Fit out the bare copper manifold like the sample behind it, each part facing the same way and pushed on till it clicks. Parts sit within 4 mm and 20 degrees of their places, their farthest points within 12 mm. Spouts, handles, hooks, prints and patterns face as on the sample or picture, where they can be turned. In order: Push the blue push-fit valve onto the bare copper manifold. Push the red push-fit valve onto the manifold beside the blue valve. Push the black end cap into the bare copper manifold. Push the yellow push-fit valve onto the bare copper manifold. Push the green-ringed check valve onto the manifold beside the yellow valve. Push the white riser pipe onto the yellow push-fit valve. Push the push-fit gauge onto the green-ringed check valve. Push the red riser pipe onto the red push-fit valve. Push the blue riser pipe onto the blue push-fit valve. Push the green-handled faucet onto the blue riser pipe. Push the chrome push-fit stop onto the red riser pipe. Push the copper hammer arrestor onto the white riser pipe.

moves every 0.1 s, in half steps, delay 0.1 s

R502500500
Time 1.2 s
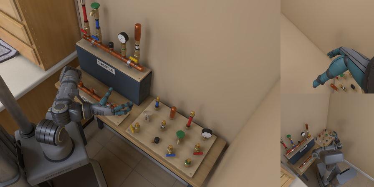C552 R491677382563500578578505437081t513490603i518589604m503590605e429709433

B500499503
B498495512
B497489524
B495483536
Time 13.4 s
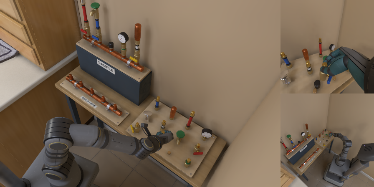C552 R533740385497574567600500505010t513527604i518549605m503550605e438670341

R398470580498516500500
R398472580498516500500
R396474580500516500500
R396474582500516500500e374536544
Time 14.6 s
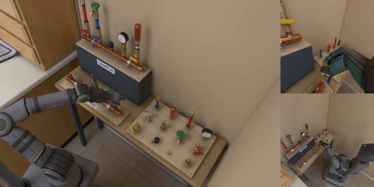C552 R481729426517577562597500474010t513527604i518549605m503550605e380700363

R396490580498518502500e478544504
R396492580498518500500e492516500
R398492582498516500500e503498504
R396494582500516500500e509494514
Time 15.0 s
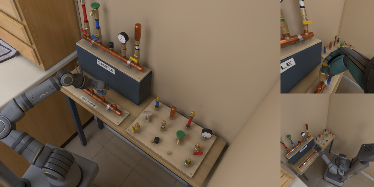C552 R463728440523578558593500464010t513527604i518549605m503550605e375710365

R398496582500514502500e513498526
R398502582500514502500e516508540
R398512580500514502500e522510547
R403524577500512502500e525516552
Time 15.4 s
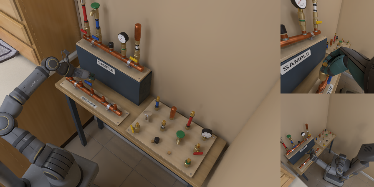C552 R445727455529578555589499455010t513527604i518549605m503550605e376710369

R416538568500510502500e526516550
R441548549500506502500e520512537
R465548530e510510520
R484534511
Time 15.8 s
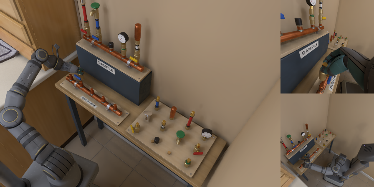C552 R430733467532578553586499449010t513527604i518549605m503550605e381713377

hold
hold
hold
hold
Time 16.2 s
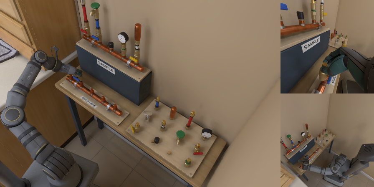C552 R428738468532578553586500449010t513527604i518549605m503550605e381714378

hold
hold
R504496497
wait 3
R502500500498500500500
R498504498493500495500
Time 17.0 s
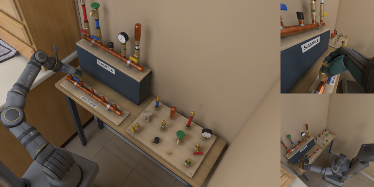C552 R428737468532579553586500449010t513527604i518549605m503550605e381714378

R496506499488500490500t500512497m501495498e506502509
R496510499487500488500
R498510500490500492500
R500512500
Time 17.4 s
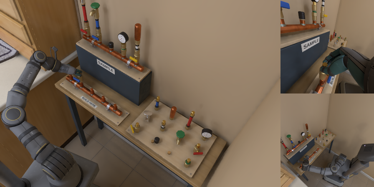C552 R427739468536580548586492449010t512527604i518549605m504549605e381715379

R500512500
R500514500
R500518500
R502498502
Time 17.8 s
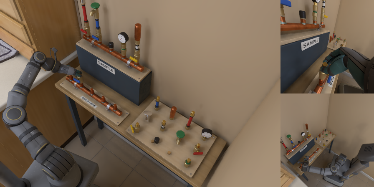C552 R427740468537580547585490449010t513527604i518549605m504549605e381716380

R500498502
R501498504
hold
hold
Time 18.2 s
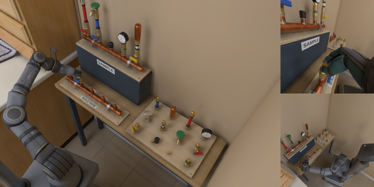C552 R427740468537580547585490449010t513527604i518549605m504550605e381716380

hold
R502498500
R502496500
R502492500
R502490500
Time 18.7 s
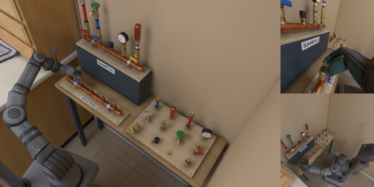C552 R427740468537580547586491449010t512527604i518549605m504550605e382715380

R502490500
R502492500
R502494500t502512496
hold
